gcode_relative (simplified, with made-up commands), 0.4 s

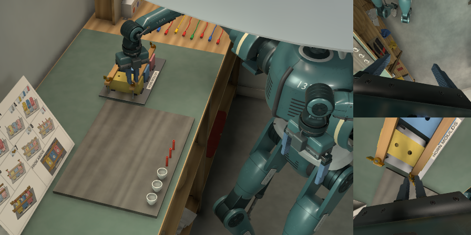R 342 -533 99, 0 -1 -100, -99 12 0, 15. L 323 263 345, 0 0 -100, 0 100 0, 110. Base. Camera 1153 849 1336, -44 -60 -66, -82 57 4

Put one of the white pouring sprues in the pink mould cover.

T1 G91 G1 X10.7 Y44.9 Z9.8 A0.0 B0.0 C0.5 S44.4
